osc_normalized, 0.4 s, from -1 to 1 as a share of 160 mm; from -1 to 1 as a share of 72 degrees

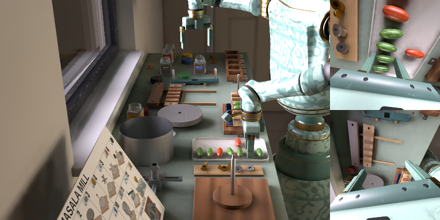R 397 -300 250, 0 1 -100, -100 1 0, 110. L 422 267 23, 1 -1 -100, -37 -93 1, 51. Base. Camera 1072 1487 774, -26 -88 -40, -95 29 -4

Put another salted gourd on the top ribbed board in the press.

[0.000, 0.000, 0.000, 0.000, 0.000, 0.000, -1.00, -0.001, 0.004, 0.377, 0.000, 0.000, 0.000, 0.11, 0.000, 0.000, 0.000]
